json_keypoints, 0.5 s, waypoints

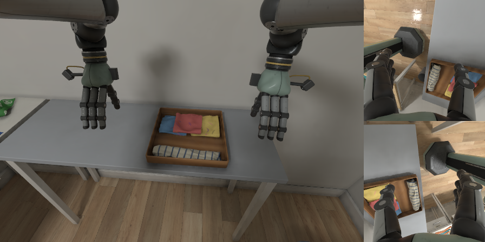R 541 -186 220, -30 5 -95, -96 0 30, 126, tips 0 -76 145, 23 74 147, 0 74 147, -23 74 147. L 539 271 222, -29 -5 -96, 96 1 -29, 126, tips 0 76 145, 23 -74 147, 0 -74 146, -23 -74 147. Base. Camera 139 8 555, 75 7 -66, 9 -100 0
{"right": {"points": [576.0, -192.9, 334.7, 610.3, -186.2, 198.7, 470.7, -186.7, 241.9], "thumb": [0.0, -75.8, 144.7], "index": [23.0, 74.2, 146.9], "middle": [0.0, 74.1, 146.5], "ring": [-23.0, 74.3, 146.7]}, "left": {"points": [573.3, 276.9, 336.6, 608.6, 272.2, 200.7, 468.8, 270.7, 243.0], "thumb": [0.0, 75.8, 144.8], "index": [23.0, -74.3, 146.8], "middle": [0.0, -74.1, 146.5], "ring": [-23.0, -74.2, 146.7]}, "base": [0.0, 0.0, 0.000]}

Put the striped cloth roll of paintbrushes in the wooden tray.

{"right": {"points": [575.7, -196.6, 336.8, 609.8, -190.3, 200.6, 470.3, -190.7, 244.2], "thumb": [0.0, -75.6, 144.8], "index": [23.0, 74.1, 147.0], "middle": [0.0, 74.0, 146.6], "ring": [-23.0, 74.2, 146.8]}, "left": {"points": [571.9, 281.3, 337.8, 607.0, 276.7, 201.8, 467.2, 275.2, 244.3], "thumb": [0.0, 75.8, 144.9], "index": [23.0, -74.2, 146.9], "middle": [0.0, -74.0, 146.5], "ring": [-23.0, -74.1, 146.8]}, "base": [0.0, -0.1, 0.000]}
